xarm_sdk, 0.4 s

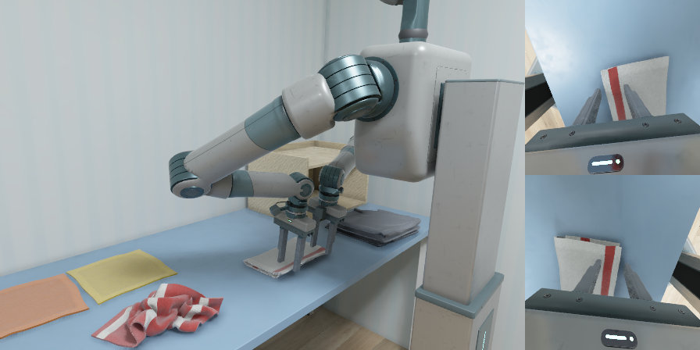R 360 -103 41, 12 0 -99, -99 0 -12, 54. L 356 73 41, 12 1 -99, 99 0 12, 54. Base. Camera -346 895 563, 69 -69 -22, -70 -71 1
right.set_servo_cartesian([360.0, -102.5, 40.7, -173.4, -0.1, -90.0])
right.set_gripper_position(358)
left.set_servo_cartesian([355.7, 72.5, 40.5, 173.2, -0.3, 90.1])
left.set_gripper_position(359)
base.move(0.0, 0.0, 0.0)

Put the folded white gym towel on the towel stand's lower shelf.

right.set_servo_cartesian([361.6, -103.0, 21.0, -173.3, 0.0, -90.0])
left.set_servo_cartesian([356.4, 73.4, 21.7, 173.1, -0.3, 90.1])
base.move(0.2, 0.0, 0.0)
